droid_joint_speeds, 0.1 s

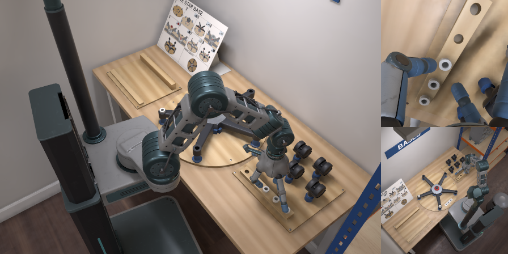R joints 76 -59 24 112 0 44 -10, 450 -268 73, 1 0 -100, 99 -12 1, 38, tips 0 -29 158, 124 0 138, 0 28 157, -124 0 138. Torso joints 585. Base. Camera -83 -820 1130, 27 63 -73, 91 -41 -1

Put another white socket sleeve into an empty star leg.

[-0.01, -0.02, 0.12, 0.08, 0.00, -0.20, 0.03, 0.76, 0.000, 0.000, 0.000, 0.000, 0.000, 0.000, 0.000, 0.000, 0.000, 0.000, 0.000, 0.000, 0.000, 0.000, 0.000, 0.00]
